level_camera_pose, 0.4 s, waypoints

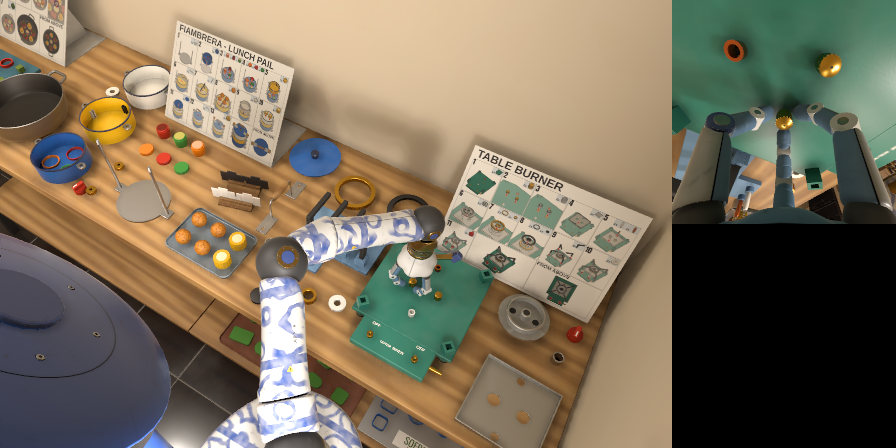R 193 1165 658, -1 100 1, -47 0 -88, 27, tips 0 -22 146, 19 11 146, -18 10 146. Base. Camera 2079, 1 81 58, 100 -1 0
R548791414499600501453500412027t500500500i500500500m500500500 B500500500

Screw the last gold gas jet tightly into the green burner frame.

R548790414499600501456500410030t500498500i502501500m498501500
